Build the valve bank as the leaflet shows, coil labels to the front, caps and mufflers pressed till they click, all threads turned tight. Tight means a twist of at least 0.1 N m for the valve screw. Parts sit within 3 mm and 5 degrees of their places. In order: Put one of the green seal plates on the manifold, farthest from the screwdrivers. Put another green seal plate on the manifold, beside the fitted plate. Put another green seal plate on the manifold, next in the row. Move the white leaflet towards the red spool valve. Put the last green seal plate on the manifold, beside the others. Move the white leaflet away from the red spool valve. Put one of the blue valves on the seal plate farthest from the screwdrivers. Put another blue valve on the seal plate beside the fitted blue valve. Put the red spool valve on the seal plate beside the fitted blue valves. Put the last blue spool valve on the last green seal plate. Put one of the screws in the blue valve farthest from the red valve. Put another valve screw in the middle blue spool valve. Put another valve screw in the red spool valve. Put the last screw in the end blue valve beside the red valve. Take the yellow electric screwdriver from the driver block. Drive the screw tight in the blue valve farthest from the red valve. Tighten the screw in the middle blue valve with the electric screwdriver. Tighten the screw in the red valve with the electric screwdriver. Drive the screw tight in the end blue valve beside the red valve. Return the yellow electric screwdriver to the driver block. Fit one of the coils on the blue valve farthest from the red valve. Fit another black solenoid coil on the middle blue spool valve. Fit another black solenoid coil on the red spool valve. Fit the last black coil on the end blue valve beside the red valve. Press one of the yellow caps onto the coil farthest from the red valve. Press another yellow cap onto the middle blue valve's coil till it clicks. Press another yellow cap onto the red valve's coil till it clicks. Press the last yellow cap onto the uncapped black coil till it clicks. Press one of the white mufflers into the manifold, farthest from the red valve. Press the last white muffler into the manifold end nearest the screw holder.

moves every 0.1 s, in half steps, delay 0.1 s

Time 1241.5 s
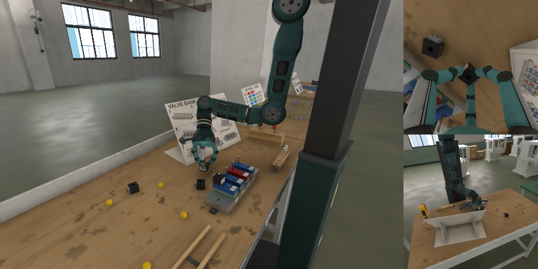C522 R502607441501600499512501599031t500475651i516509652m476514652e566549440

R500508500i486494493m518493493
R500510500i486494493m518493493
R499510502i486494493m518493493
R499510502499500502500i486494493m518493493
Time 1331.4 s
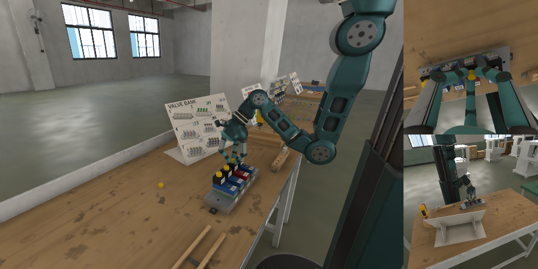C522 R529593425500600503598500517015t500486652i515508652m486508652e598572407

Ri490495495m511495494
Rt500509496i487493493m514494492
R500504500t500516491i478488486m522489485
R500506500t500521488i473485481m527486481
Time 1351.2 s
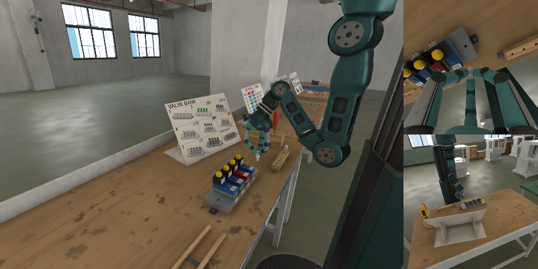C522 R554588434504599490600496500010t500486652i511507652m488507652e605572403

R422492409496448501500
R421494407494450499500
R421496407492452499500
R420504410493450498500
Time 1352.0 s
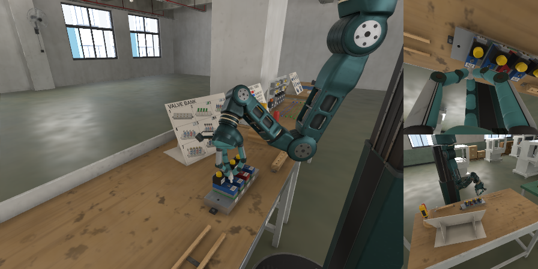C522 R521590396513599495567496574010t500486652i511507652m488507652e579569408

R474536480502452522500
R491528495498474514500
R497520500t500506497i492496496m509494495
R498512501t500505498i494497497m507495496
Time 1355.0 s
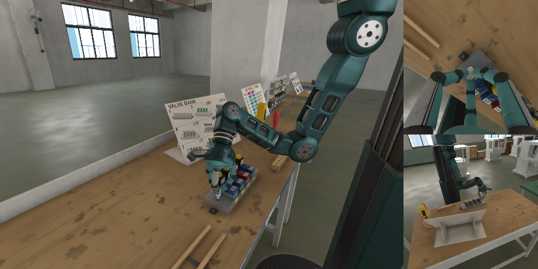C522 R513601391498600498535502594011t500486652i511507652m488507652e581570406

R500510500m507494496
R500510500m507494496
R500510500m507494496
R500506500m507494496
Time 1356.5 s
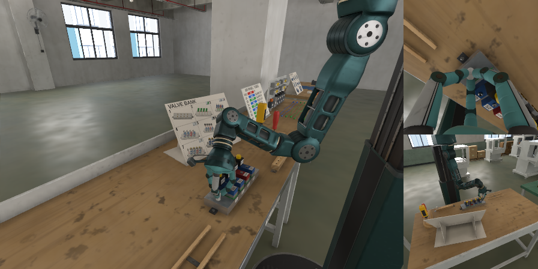C522 R513605391498600499534502594009t500487651i511506651m488507652e582570406

R500514500t499519489i477487484m524484482
R500516500t499521488i475486482m527482480
R500520500m526482480
R500524500t499520488m526483480
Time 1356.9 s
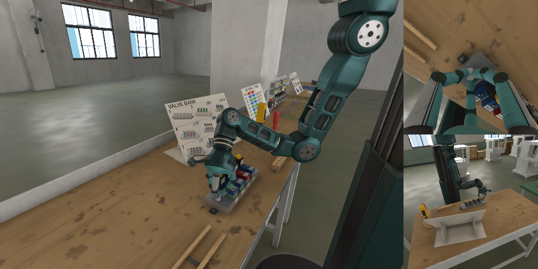C522 R513605391497600499534502594009t500487651i510506651m488507651e582570406

R500524500i475485481
R500524500
hold
hold
R500522500t500510495i487492492m515491492
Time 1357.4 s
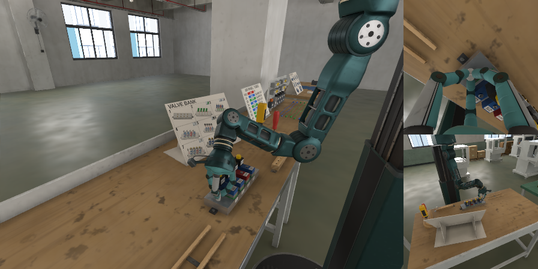C522 R513606391497600499534502594008t500488650i510506650m488507651e583570406

R500520500t500499500i499500500m501500500
R500518500i501500500m499500500
R500516500t500499500i501501500
R500506500t500498500i501501500m498501500
R501498502t500497500i502501500
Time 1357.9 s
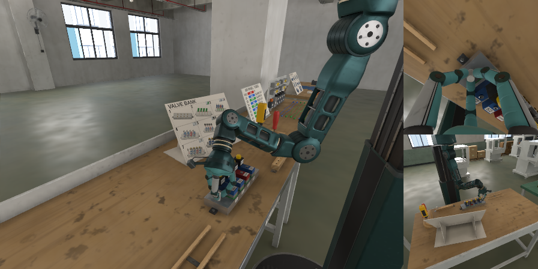C522 R513606391498600499535502594012t500486651i512507651m487507651e583570406

R505478504496504501500m497502501
R516458508491510502500t500499500
R543444523488524504500
R572440541487536503500t500498501i502501501
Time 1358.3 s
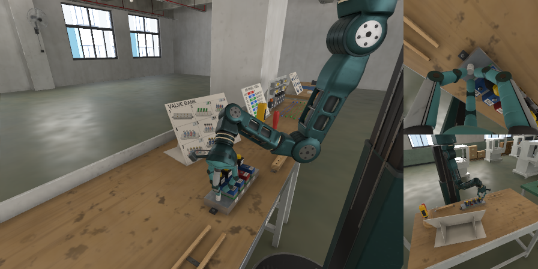C522 R515600392497600495540506592017t500483651i514508651m484509652e583570407

R587458564492544496500i504502501m499501500
R588482584496550495500t500498501i508505503
R584498592499554493500t500498500i504502501
R578508591501556492500t500498501i502501501m499501501
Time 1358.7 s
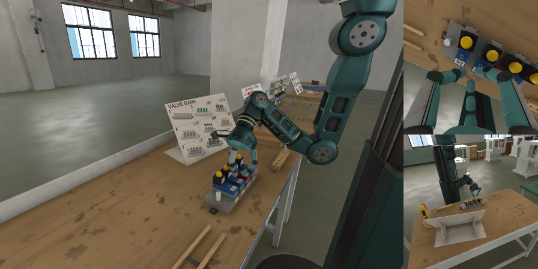C522 R533592406495599491568511573021t500481652i517510652m483510652e598572407

R577512590503558490500
R579510588504558489500
R580510590506560488500
R581510592507562489500
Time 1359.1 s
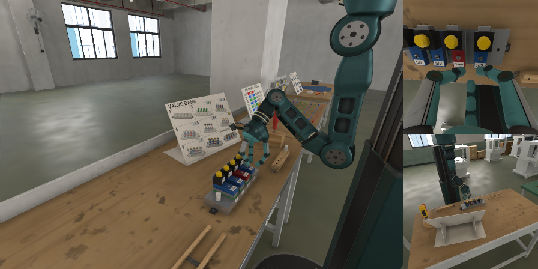C522 R550594425497600493592505538024t500480653i518510652m482510653e609572400

R584508592505564491500
R583508588505564491500
R585508586505566491500
R586508585507566492500
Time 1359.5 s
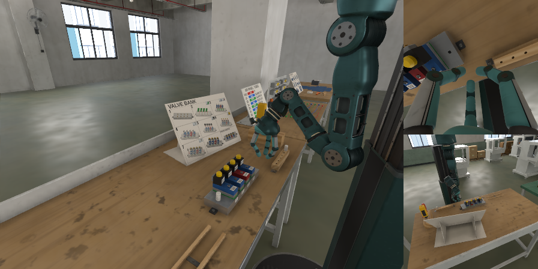C522 R567596444500600496600499492024t500480653i518510652m482510653e609571394

R589506585508566494500
R591506584506566495500
R589506585506566495500
R589508585506562498500
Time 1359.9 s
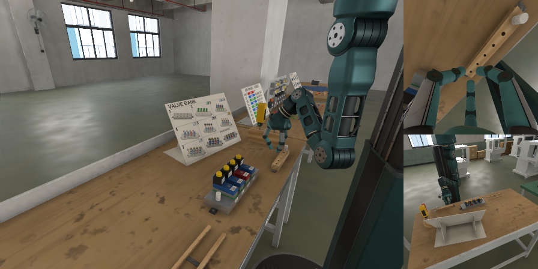C522 R586597462501600498584498446024t500480653i518510652m482510653e603572395

R586510588504558499500
R581512589503556500500
R563514575501546502500
R544516554498534501500
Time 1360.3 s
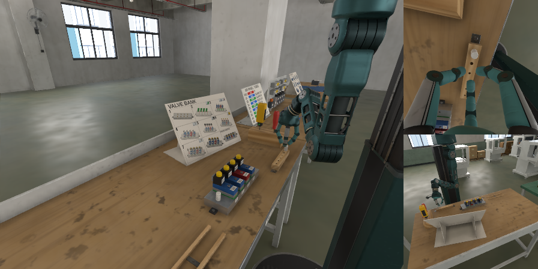C522 R603599480500600499554500416024t500480653i518510652m482510653e603572407

R523516530500520500500
R507514509
R500510500
hold
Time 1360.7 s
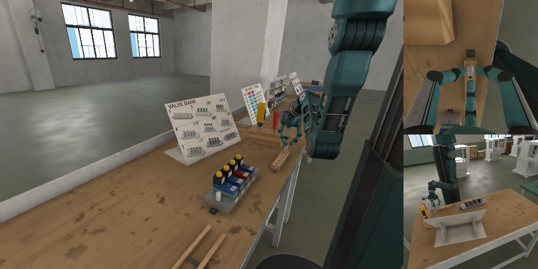C522 R608602486499600499544499410024t500480653i518510652m482510653e604572412

hold
hold
hold
hold
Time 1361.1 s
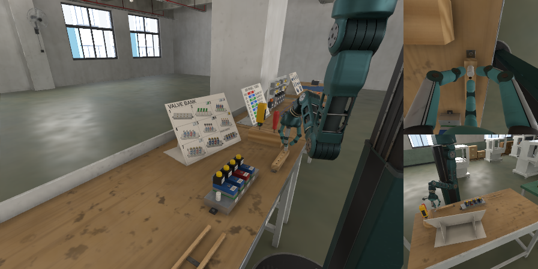C522 R608603486499600499544500410024t500480653i518510652m482510653e604572411

hold
hold
R500504497
R499510496
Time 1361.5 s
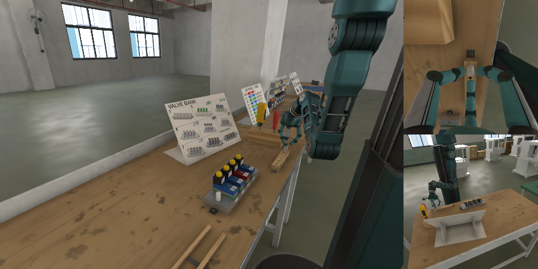C522 R608603486499600499544500410024t500480653i518510652m482510653e604572411

R499512498
R500510500
R500510500
R500508500
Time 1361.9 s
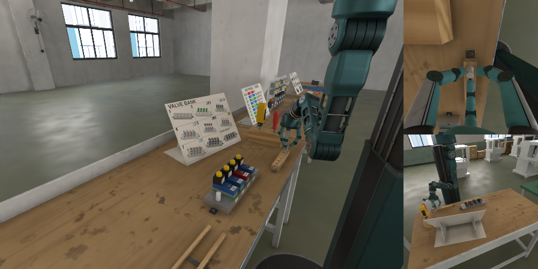C522 R608605485499600499544500410024t500480653i518510652m482510653e603572410

hold
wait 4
Rt500505500i496498500m505497500
hold
Rt500506500i496497500m505497500
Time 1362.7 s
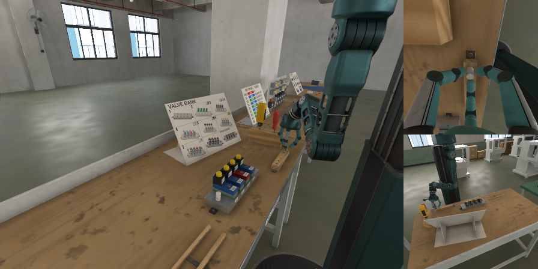C522 R608606485499600499544500410022t500481653i517510652m483510653e603572409

Rt500505500i496497500m505497500
Rt500506500i496497500m505497500
Rt500500499i495497500m501500499
Rt500504498i496498498m505497497
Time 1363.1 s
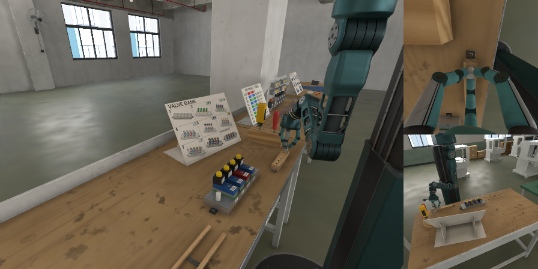C522 R608606485499600499544500410012t500486654i513507653m487507654e603572409

Rt500508496i493496495m510494494
Ri493496495
hold
hold
